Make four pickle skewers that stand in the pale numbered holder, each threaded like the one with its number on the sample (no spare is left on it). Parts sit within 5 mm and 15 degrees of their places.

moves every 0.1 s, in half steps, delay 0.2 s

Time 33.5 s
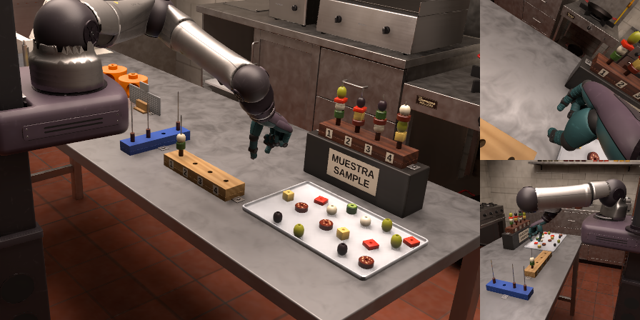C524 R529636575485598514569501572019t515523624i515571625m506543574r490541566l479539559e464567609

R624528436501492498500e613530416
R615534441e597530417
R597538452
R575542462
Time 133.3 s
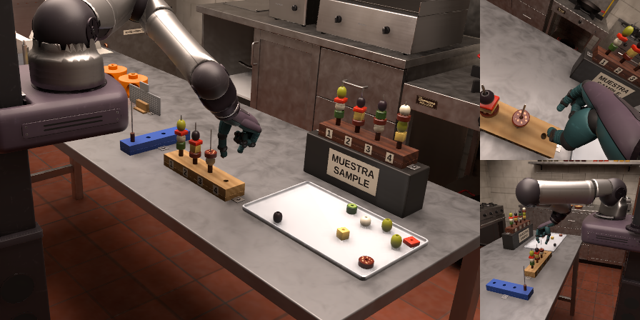C524 R512634572488598517581500558020t516523624i515571626m507544570r490541561l478539555e453558614

R599502462501550498500m500500502r500500502e543492482
R598502464501552498500r500500502l500500502e535492485
R595504465501552498500r500500502
R595506465499552497500m500500501r500500502
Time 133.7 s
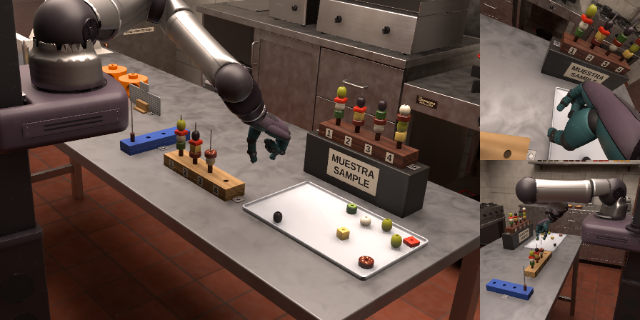C524 R529634566492598520594500535020t515523624i515571626m507544573r490541564l478539558e462557611

R595506466499552497500
R595508466498552499500
R593510465500552500500
R595512466501552498500e532494484
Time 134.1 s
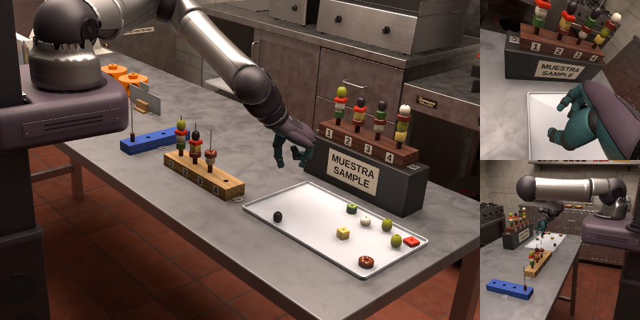C524 R545635560498598521600500508020t515523624i515571626m507544574r490541566l478539559e467555608

R595516466499552497500e536498479
R602524465499548497500e546504471
R604532464498542499500e557512462
R595538466498530499500
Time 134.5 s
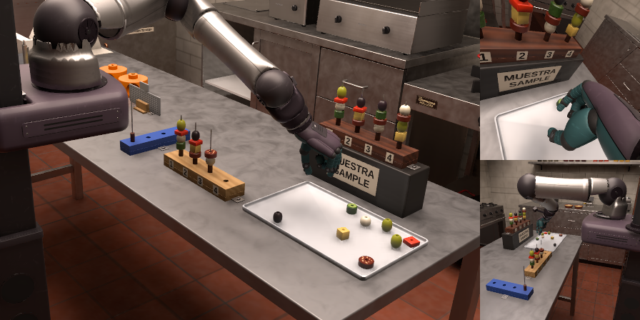C524 R560638555504598521598501480020t515523624i515571626m507544574r490541566l478539559e474554604

R579540472499520497500
R551540479
R530534487
hold
